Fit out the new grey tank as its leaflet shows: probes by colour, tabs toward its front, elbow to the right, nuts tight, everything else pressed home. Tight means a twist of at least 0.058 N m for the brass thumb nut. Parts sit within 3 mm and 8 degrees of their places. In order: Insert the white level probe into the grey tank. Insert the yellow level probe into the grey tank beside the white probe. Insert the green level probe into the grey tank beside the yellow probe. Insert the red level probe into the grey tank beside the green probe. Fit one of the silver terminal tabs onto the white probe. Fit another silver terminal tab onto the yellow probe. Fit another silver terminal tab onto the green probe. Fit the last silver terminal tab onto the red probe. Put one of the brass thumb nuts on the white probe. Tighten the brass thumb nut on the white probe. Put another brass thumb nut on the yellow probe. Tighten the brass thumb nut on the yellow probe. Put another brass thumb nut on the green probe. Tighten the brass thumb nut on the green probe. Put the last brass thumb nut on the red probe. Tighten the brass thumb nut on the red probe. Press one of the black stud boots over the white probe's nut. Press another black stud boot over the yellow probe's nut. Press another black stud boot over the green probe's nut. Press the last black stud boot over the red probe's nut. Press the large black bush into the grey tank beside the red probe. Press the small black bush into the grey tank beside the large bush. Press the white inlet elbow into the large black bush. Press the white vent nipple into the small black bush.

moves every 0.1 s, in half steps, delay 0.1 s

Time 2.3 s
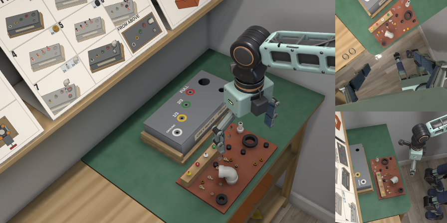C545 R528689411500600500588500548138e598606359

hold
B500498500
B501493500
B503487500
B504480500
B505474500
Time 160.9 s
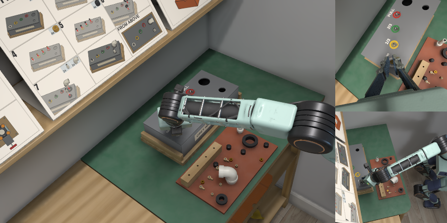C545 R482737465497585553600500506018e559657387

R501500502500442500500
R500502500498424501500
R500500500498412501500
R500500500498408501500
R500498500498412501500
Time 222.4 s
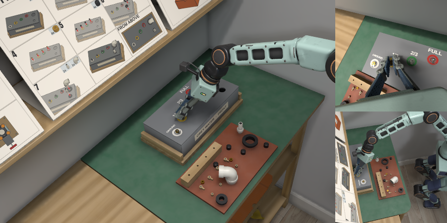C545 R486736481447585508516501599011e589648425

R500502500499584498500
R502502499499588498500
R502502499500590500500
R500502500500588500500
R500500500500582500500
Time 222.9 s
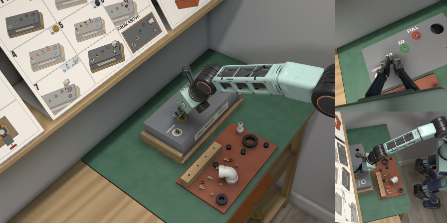C545 R486736482470585543582500557010e572647399

R500500500500566500500
R499500498500546500500
R499500498501520502510
R499500498501494502507
R499500498500466500500
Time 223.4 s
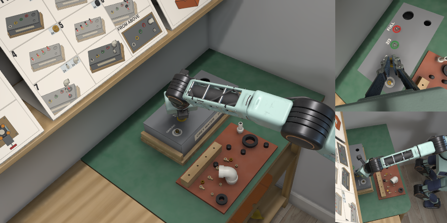C545 R487737481496585552600500508011e557660392

R501500502500442500500
R501500502498424501500
R502500499498416501500
R500500500500412500500
R500498500500410500500
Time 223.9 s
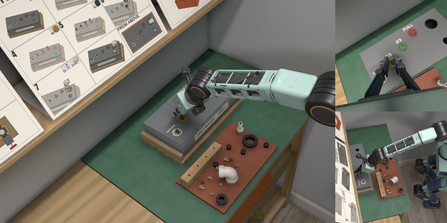C545 R486737481469585542581500559018e572647400

R500498500498412501500
R498496501497418503500e553518597
R498498501497420503500
R500500500498438501500
R501500502498460501500
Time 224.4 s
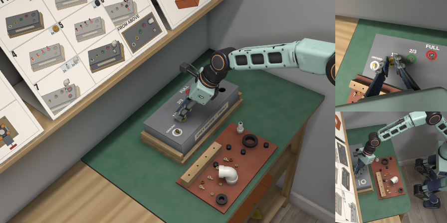C545 R486736481448585507514500599018e588648425

R499500498498478501500
hold
hold
hold
R500500500500512500483
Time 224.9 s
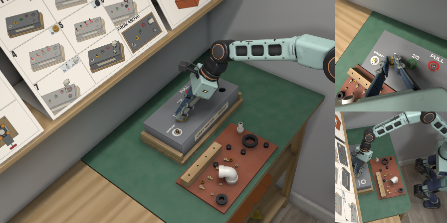C545 R486736481447585496494501600018e590652431

R500500500500528500500
R500500500500548500500
R500500500500568500500
R500502500499578498500
R500502500499584498500
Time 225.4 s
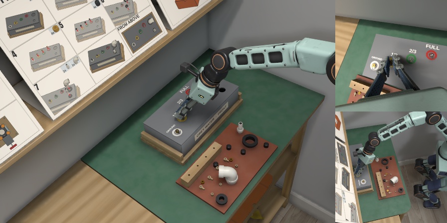C545 R486736481449585515528501596011e587646421

R500502500500586500500
R500502500500590500500
R500500500500590500500
R500500500500584500500
R500500500500570500500
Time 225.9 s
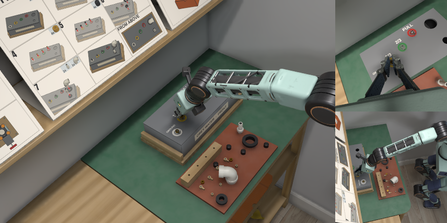C545 R486737482477585546589500545011e568650396

R499500498500548500500
R499500498501526502510
R499500498501498502506
R500500500500472500500
R501500502500446500500
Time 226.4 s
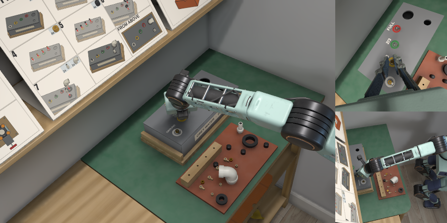C545 R486737481495585552600500510021e558659391

R500500500500428500500
R500500500498416501500
R500500500498412501500
R501498502498410501500
R499498498498412501500
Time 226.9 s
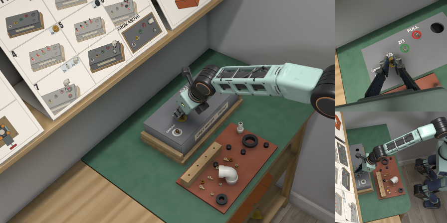C545 R486737481464585538572500569017e576646404

R500498500499414503500
R500498500499420503500e540528592
R499498503499434503500
R498500501498454501483
R500500500498482501500
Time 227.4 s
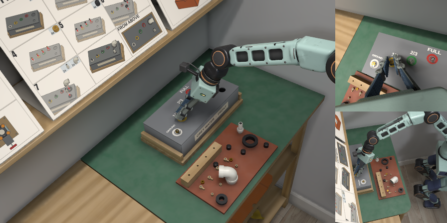C545 R486736481447585504507500600017e589649427

R500500500498510501500
R500502500500536500500
R502502499500560500500
R502502499499576498500
R502504499497584499500
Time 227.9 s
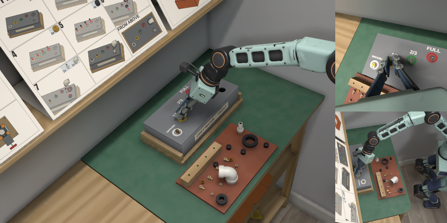C545 R486736482448585512523500597010e588647423

R502504499497586499500
R501504497497588499500
R499502498499592498500
R499502498500586500500
R499500498501578502500
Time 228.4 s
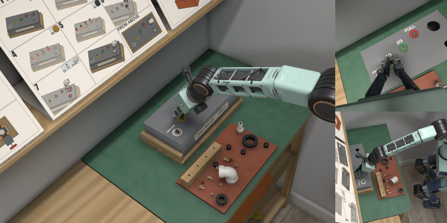C545 R486736482474586545586500550010e569649397

R499500498501558502500
R498500496500538500510
R498500496500508500507
R497500499501482502500
R501500502501456502500
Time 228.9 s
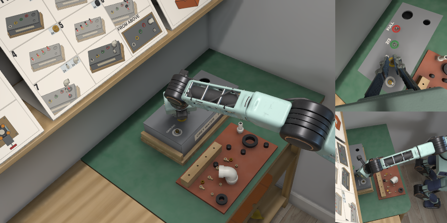C545 R486737481497585552600499508021e557660392

R501500502500434500500
R503500501498420501500
R500500500498412501500
R499500498498412501500
R499498498498412501500
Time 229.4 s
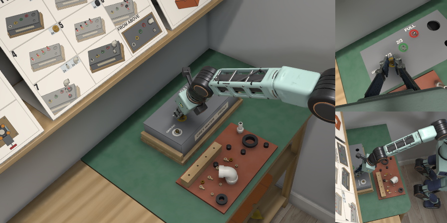C545 R486737481467585540577500564017e574647402

R500498500498414501500
R499496503499418503500e547522593
R498498501499426503500
R498498501496446502500
R500500500498470501483
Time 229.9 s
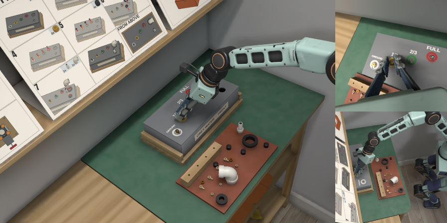C545 R486736481447585506511500599017e589649426

R500502500498498501500
R500502500498526501500
R500502500500552500500
R500502500500570500500
R502504499499580498500
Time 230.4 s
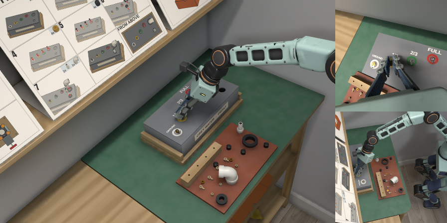C545 R486736481447585509518501598010e588648424

R502504499499586498500
R502504499499590498500
R502504499497590499500
R500502500500586500500
R499502498500582500500
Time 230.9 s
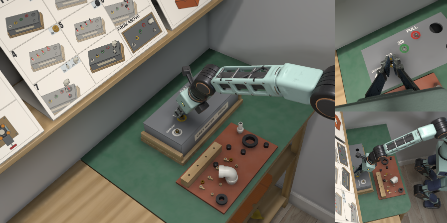C545 R486736482471585543584500555010e571648399

R499500498500568500500
R499500498500546500500
R499500498501520502510
R498500496501494502507
R499500498500466500500
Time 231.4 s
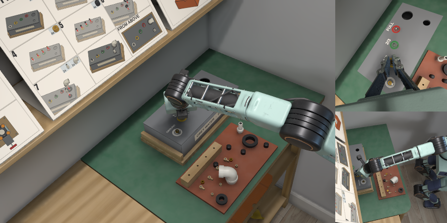C545 R487737482497585552600499506011e557661392

R500500500500440500500
R501502502498426501500
R500502500498416501500
R500500500498412501500
R502496499498410501500
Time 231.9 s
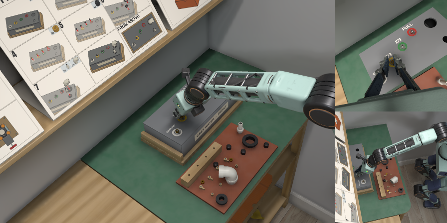C545 R486737481470585542582500558017e571648399

R500496500498412501500
R499498503499416503500
R499498503499420503500
R500498500499438503500
R500500500496458502500
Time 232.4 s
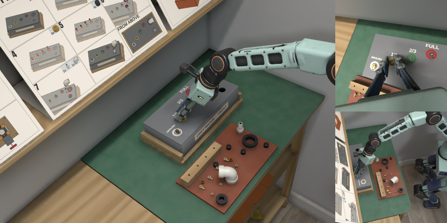C545 R486736481448585509516500599017e589648425

R500500500498478501500
hold
hold
hold
hold
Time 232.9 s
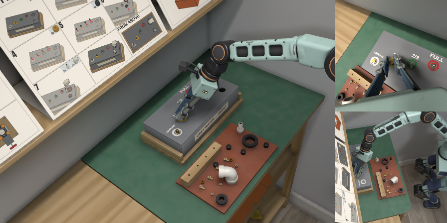C545 R486736481447584498496500600017e590652431

hold
R500500500500512500483
R500500500500526500500
R499500498500548500500
R500502500499566498500
R500502500499578498500
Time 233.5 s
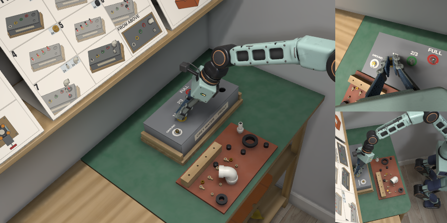C545 R486736481447585508517501599011e589648425

R500502500500584500500
R502502499500586500500
R500502500499590498500
R500500500499588498500e411550416
R500500500500584500500
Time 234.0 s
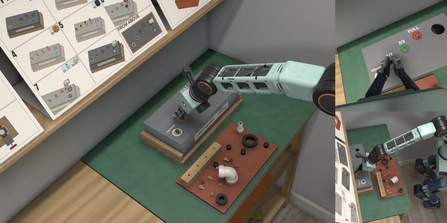C545 R486737482469585542581500558010e572647400

R499500498501572502500
R499500498502550499500
R499500498500524500510
R499500498501496502507
R499500498501472502500
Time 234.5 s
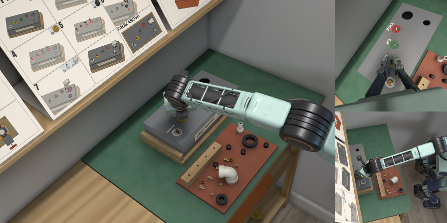C545 R486737481498585552600499506011e557661392

R500500500500446500500
R501500502498428501500
R503500501498416501500
R502500499498412501500
R499500498500412500500
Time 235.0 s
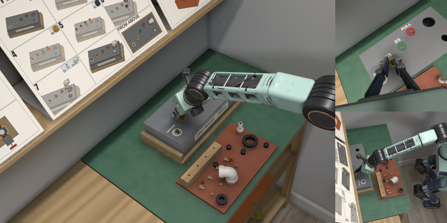C545 R486737481471585544584500555017e571648398

R498498501500410500500
R498496501498414501500
R501496502497420503500
R500498500497434503500
R500500500498454501483e510528550
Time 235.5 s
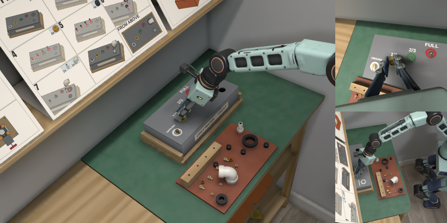C545 R486736481448585510519500598017e588647424

R500500500498482501500
R500500500498508501500
R500502500500536500500
R500502500500560500500
R500502500499576498500
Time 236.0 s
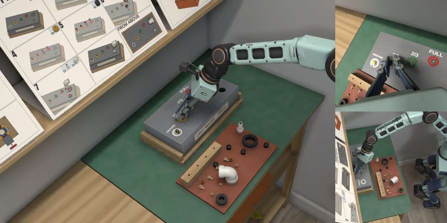C545 R486736481447585505511501599010e589649427

R500504500499584498500
R500504500499586498500
R502504499498590501500
R502502499500590500500
R500502500500586500500
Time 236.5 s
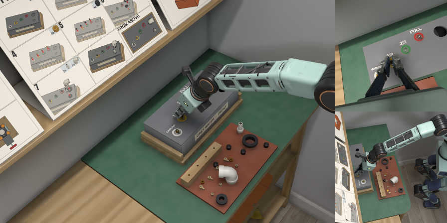C545 R486737481467585540578501563010e574646401

R500500500500580500500
R499500498500560500500
R499500498500536500510
R499500498500508500507
R499500498500482500500
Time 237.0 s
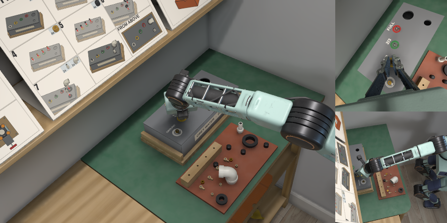C545 R486737482497585552600500506010e557661392

R502500499500456500500
R501500502501434502500
R501502502498420501500
R500502500498412501500
R500498500498412501500
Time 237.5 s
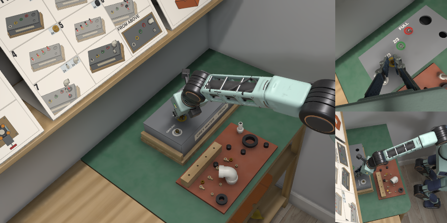C545 R486737481475585546587500549017e569649397

R499496498498412501500
R500498500498412501500
R499496503499416503500e551522596
R498496501499428503500
R499500498499448503500
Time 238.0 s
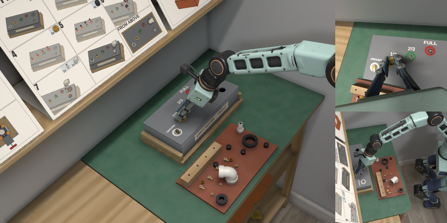C545 R486736481449585513525500597017e587647422

R501502502498470501483
R500500500498498501500
R500500500498526501500
R500502500500552500500
R500502500499570498500
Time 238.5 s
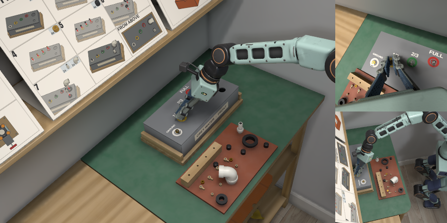C545 R486736481447584504508501600011e589649427

R500502500499580498500
R500502500500586500500
R502502499500588500500
R500502500498592501500
R500502500500588500500
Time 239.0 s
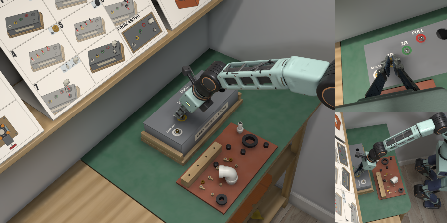C545 R486737481464585538574500568010e575646403

R500500500500582500500
R499500498500568500500
R499500498500548500500
R499500498501520502510
R499500498501492502507
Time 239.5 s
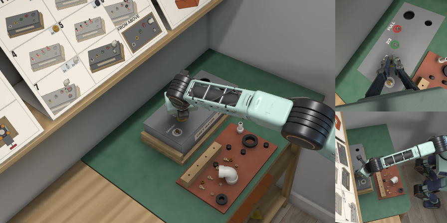C545 R486737482497585552600499506010e557661392

R499500498500466500500
R500502500500442500500
R501500502498424501500
R503500501498414501500
R500500500498412501500
